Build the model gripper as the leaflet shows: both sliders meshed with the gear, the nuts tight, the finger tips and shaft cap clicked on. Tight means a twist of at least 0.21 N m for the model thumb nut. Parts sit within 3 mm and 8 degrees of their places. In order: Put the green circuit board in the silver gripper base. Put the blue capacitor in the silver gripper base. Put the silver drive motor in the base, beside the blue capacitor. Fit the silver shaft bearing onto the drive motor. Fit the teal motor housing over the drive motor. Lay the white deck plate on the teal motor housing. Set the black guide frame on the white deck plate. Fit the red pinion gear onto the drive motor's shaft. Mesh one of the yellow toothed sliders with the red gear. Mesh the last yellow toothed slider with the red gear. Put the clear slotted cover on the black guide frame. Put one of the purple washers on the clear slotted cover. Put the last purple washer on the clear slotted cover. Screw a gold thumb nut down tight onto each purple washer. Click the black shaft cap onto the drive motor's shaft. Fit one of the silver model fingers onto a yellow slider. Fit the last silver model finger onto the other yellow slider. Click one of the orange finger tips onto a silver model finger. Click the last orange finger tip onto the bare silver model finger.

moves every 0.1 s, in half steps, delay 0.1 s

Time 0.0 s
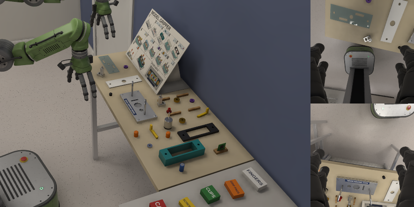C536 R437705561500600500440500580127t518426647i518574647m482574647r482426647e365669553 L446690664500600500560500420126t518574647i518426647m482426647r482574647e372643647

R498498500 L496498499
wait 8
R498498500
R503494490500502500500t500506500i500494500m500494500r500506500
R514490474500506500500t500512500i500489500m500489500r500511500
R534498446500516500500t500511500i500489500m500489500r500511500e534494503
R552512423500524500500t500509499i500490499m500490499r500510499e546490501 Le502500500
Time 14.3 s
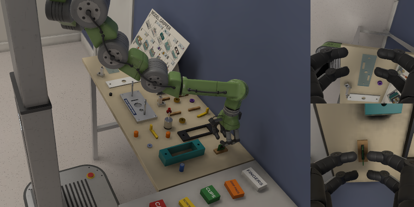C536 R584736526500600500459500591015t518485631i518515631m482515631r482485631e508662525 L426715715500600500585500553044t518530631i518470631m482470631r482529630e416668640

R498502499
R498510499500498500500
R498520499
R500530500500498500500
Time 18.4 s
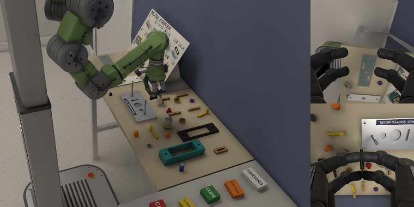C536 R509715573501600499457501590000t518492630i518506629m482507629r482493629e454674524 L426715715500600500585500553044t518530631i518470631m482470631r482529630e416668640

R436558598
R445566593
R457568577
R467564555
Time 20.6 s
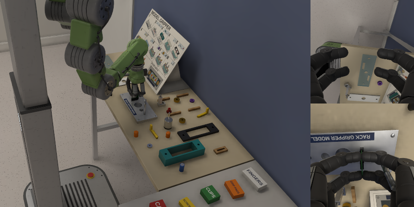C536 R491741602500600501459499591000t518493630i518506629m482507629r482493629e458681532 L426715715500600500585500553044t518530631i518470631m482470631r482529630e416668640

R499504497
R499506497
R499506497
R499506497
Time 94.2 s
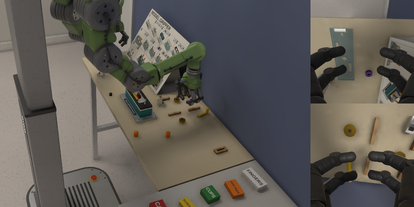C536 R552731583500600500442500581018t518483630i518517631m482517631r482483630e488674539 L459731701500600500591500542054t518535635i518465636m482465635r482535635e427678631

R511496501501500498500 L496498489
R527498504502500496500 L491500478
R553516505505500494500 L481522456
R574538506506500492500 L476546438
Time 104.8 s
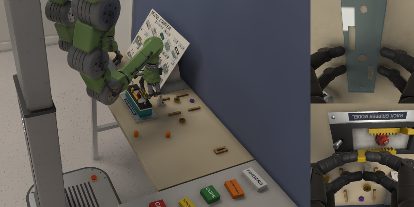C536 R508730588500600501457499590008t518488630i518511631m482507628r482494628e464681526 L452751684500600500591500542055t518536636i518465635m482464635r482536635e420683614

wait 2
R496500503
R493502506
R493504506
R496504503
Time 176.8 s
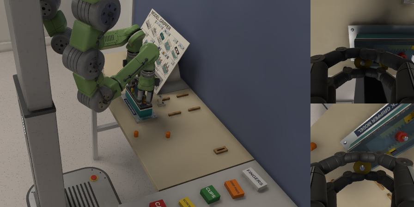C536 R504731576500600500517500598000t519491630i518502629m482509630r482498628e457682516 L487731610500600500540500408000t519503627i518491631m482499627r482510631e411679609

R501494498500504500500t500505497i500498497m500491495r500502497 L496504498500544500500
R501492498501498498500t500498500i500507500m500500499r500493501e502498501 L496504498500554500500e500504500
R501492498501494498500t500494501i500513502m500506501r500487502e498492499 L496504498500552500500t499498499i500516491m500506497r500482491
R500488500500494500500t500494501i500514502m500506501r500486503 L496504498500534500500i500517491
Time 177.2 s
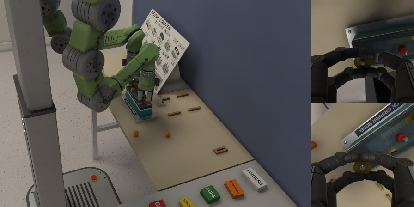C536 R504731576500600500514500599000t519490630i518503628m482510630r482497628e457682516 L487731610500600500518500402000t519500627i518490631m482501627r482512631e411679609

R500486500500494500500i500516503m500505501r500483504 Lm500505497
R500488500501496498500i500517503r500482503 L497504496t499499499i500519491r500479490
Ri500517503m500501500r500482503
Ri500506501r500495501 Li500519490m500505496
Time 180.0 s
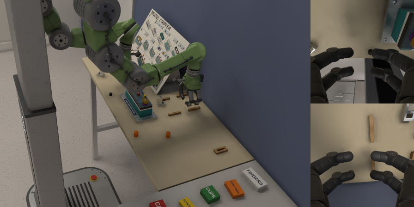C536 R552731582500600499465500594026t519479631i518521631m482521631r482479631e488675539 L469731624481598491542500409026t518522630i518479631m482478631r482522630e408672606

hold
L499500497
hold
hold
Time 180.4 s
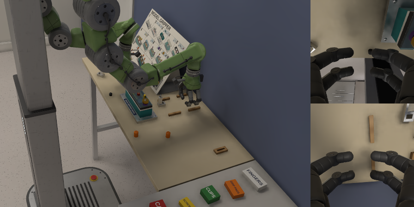C536 R552731582500600500465500594026t519479631i518521631m482521631r482479631e488675539 L469731624481598491542500409026t518522630i518479631m482478631r482522630e407672606

hold
B499500500
B491497500
B478491500
B466485500
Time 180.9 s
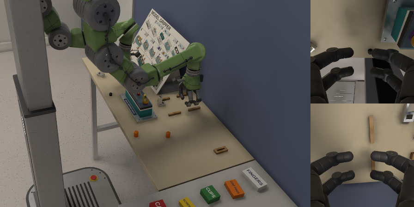C536 R551731581500600499465501594026t519479631i518521631m482521631r482479631e487675538 L468731624481598491542500409026t518522630i518479631m482478631r482522630e406672605

B463484500
R493494488503500499500 B470487500
B485494500
hold
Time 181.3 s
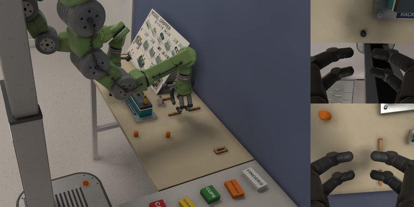C536 R540730569500600500465500594026t519479631i518521631m482521631r482479631e477675527 L457730611481598492542500409026t518522630i518479631m482478631r482522630e396672594

hold
hold
hold
hold
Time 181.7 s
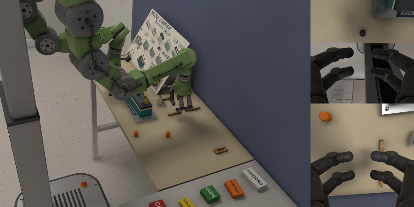C536 R542731570499600500465500594026t519479631i518521631m482521631r482479631e477675527 L459731613481598491542500409026t518522630i518479631m482478631r482522630e397672593

hold
hold
R502500501
hold
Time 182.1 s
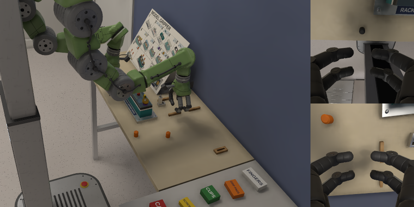C536 R540730569500600500465500594026t519479631i518521631m482521631r482479631e476675526 L457730611481598491542500409026t518522630i518479631m482478631r482522630e396672593

L503502504
L500496500
L496484498
L495494497
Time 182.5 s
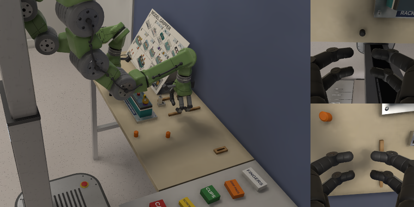C536 R541731570500600500465500594026t519479631i518521631m482521631r482479631e477675527 L458731612481598491542500409026t518522630i518479631m482478631r482522630e396672593

L498530499
L501556503
L501560503
L500548500
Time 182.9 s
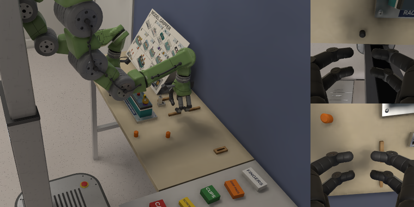C536 R540731569500600500465500594026t519479631i518521631m482521631r482479631e477675526 L458735612481598491542500409026t518522630i518479631m482478631r482522630e397674593

L498534499
L496518498
hold
hold
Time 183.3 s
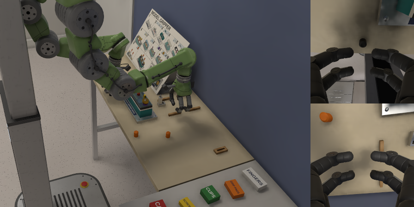C536 R541731569500600500465500594026t519479631i518521631m482521631r482479631e477675526 L458743612480598491542500409026t518522630i518479631m482478631r482522630e397676593

hold
hold
L499510497500498500500
L495520496
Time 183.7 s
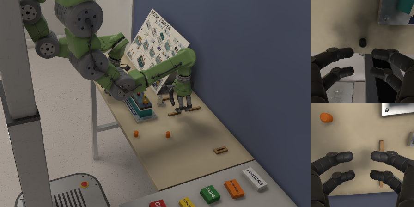C536 R540731569500600500465500594026t519479631i518521631m482521631r482479631e477675527 L458743612481598491542500409026t518522630i518479631m482478631r482522630e397676593

L493528497
L495530497
L498524499
L500514500t500498500i500503500m500503500r500497500
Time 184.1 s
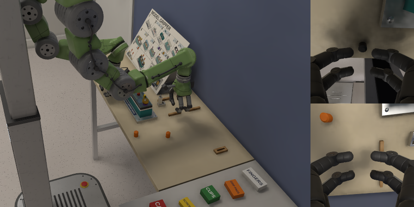C536 R540731569500600500465500594026t519479631i518521631m482521631r482479631e477675527 L457749611481598491543500410026t518522630i518479631m482478631r482522630e396677593

L498508499t500496500i500505500m500505500r500495500
L498504499t500496500i500505500m500505500
Lt500496500i500505500m500505500r500495500
Li500505500m500505500r500495500
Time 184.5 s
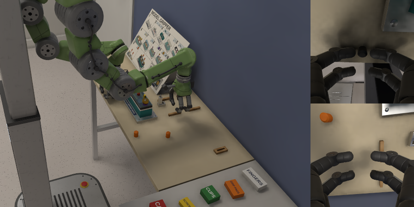C536 R540731569500600500465500594026t519479631i518521631m482521631r482479631e477675527 L457751611481598491543500410019t518518630i518483631m482482631r482518630e397678594

Lt500497500i500505500m500505500r500495500
Lt500497500i500505500m500505500r500495500
Lt500501499i500501499m500501499r500500499
Lt500499498i500504497m500503497r500498498
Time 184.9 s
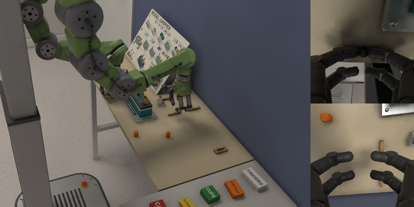C536 R540731569500600500465500594026t519479631i518521631m482521631r482479631e477675527 L457751611481598491543500410012t518515631i518487631m482488631r482512630e397678594

Lt500497498i500507496m500505497r500495497
L498498499t500495498i500507496m500506497r500494497
L498486499
L499468497t500493498i500508497m500505499r500496499
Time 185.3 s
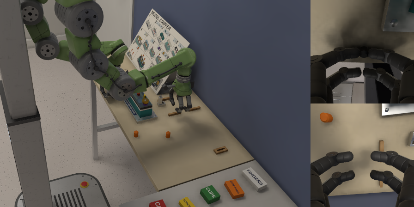C536 R540731569500600500465500594026t519479631i518521631m482521631r482479631e477675527 L457751611481598491543500410010t518515630i518489630m482493628r482508628e397678593

L504440497m500504499r500496499
L508418493
L523406484
L543408474
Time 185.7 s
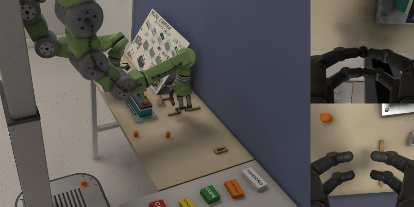C536 R540731569500600500465500594026t519479631i518521631m482521631r482479631e477675527 L458740611482598491543500410009t518514631i518488631m482494628r482507628e396675593

L568436459i500510495
L589466447
L596486441
L594490442
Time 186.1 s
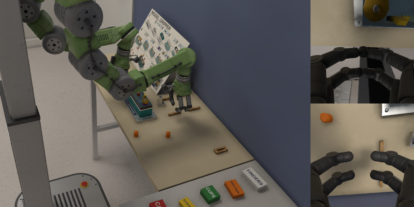C536 R540731569500600500465500594026t519479631i518521631m482521631r482479631e477675527 L471726603481598491543501410009t518514631i518488631m482494628r482507628e407672597

L578492451
L561492460
R496498498 L541494473
L524496482
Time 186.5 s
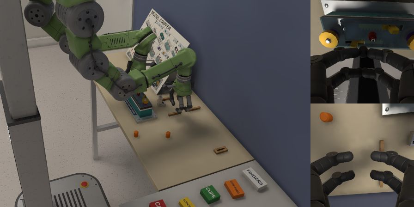C536 R541731569500600500465500594026t519479631i518521631m482521631r482479631e477675526 L488725593480598491543501410009t518514631i518488631m482494628r482507628e424671597

L511498492
hold
hold
hold
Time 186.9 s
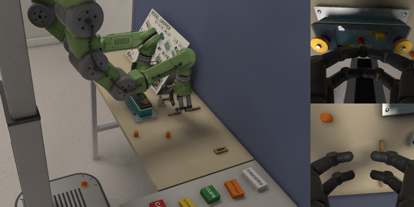C536 R540731569500600500465500594026t519479631i518521631m482521631r482479631e477675526 L492724591481598491543500410009t518514631i518488631m482494628r482507628e427671596

L495508502499500497500
L491514505497500496500
L494514504
L497510501
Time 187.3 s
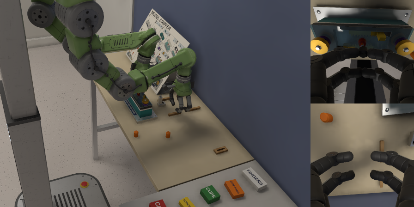C536 R540731569500600500465500594026t519479631i518521631m482521631r482479631e477675526 L491726591482598490543499410009t518514631i518488631m482494628r482507628e426672597

L498508499
L498506499
L498504499
L498504499
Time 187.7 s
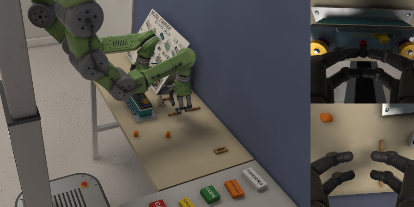C536 R540731569500600500465500594026t519479631i518521631m482521631r482479631e477675526 L491728591482598490543498410009t518514631i518488631m482494628r482507628e425673597

L498506499
L498506499
hold
hold
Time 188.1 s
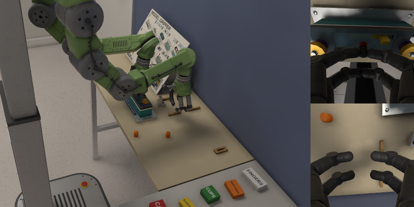C536 R540731569500600500465500594026t519479631i518521631m482521631r482479631e477675526 L491730591482598490543498410009t518514631i518488631m482494628r482507628e425674597

hold
L497500501t501490494i500515491m500509494r500491495
L497502501t501485490i500523485m500516489r500484489
L498502499t500484489i500524483m500518487r500482487
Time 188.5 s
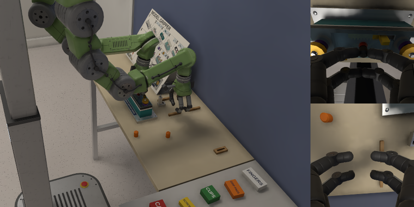C536 R540731569500600500465500594026t519479631i518521631m482521631r482479631e477675526 L491730591482598490543498410009t518514631i518488631m482494628r482506628e425674597

Lt499483489i500526482m500519486r500481487
L498502499
hold
L498504499
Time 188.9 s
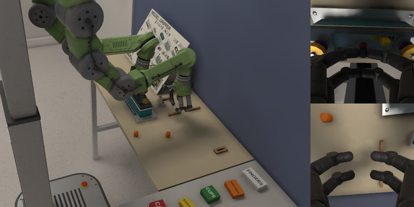C536 R540731569500600500465500594026t519479631i518521631m482521631r482479631e477675526 L491730591482598490543498410009t518514630i518489631m482495628r482505627e425674597

L498506499
L498508499
L497510501
L497512501
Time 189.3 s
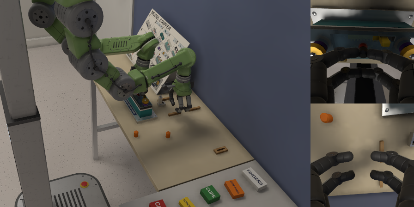C536 R540731569500600500465500594026t519479631i518521631m482521631r482479631e477675526 L491731591483598490543498410009t517514630i518488631m482495628r482505628e425674597

hold
L496512500
L496510500
L496502500
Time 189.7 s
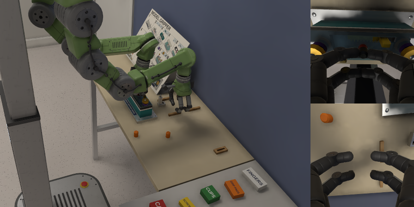C536 R540731569500600500465500594026t519479631i518521631m482521631r482479631e477675527 L491731591483598490543498410008t517513630i518489630m482495628r482505628e425674597

L496494500
L498492499
L498492499
hold
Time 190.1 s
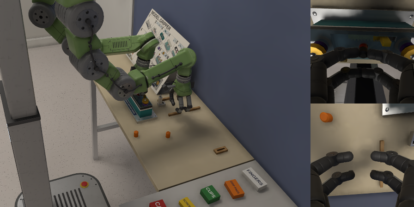C536 R541731569500600500465500594026t519479631i518521631m482521631r482479631e477675526 L491731592482598490543498410008t517513630i518489631m482495628r482505628e425674597

hold
hold
hold
L498498499t501491495i500515492m500511494r500490494
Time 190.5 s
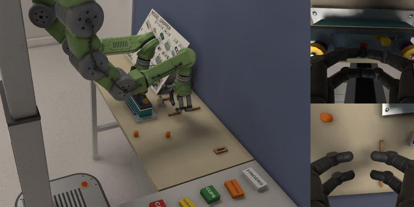C536 R540731569500600500465500594026t519479631i518521631m482521631r482479631e477675526 L491730591482598490543499410008t517513630i518489631m482495628r482505628e425674597

Lt500500499i500501500m500501500r500499500
Lt500501500i500499500m500499500r500501500
L498500499t500501500m500499500r500501500
Lt500501499i500499499m500498499r500502499
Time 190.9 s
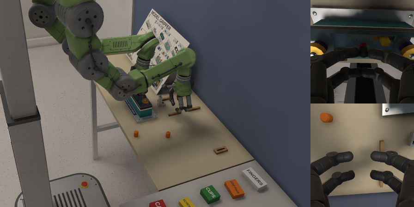C536 R540731569500600500465500594026t519479631i518521631m482521631r482479631e477675526 L491730591482598490543498410011t517515631i518488632m482493629r482506629e425674597

Lt500502499i500498499m500498499r500502499
Lt500507501i500492499m500490501r500510501
R497498501 L497496501t501506500m500490502r500510502
R494492508501500498500 L496482500t501502500i500496500m500492502r500509502
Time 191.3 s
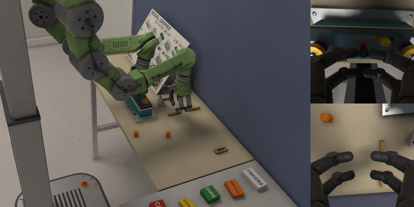C536 R540731569500600500465500594026t519479631i518521631m482521631r482479631e477675526 L491730591482598490543498410018t517519631i518485631m482490628r482510628e425674597

R487486523502500496500 L493468506500498500500t501498499r500504501
R474492550502500490500 L475456530500490500500t500499500i500499500m500496501r500504501
R464504576504500486500 L450458558500482500500
R454512593506500483500e487506514 L430480582499474502500e441476508
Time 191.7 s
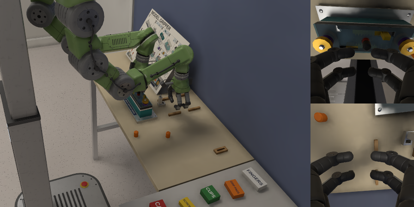C536 R538729575503600501465500594026t519479631i518521631m482521631r482479631e475675528 L489725594483598489546498411024t519521631i518480631m482482630r482519630e423672597

R454514598509498480500 L420506595501468503500e438482504
R459516587509498482500 L416522599501466503500
R468514569506500487500 L417526600501464503500
R478506547504500491500 L418526599503462504500
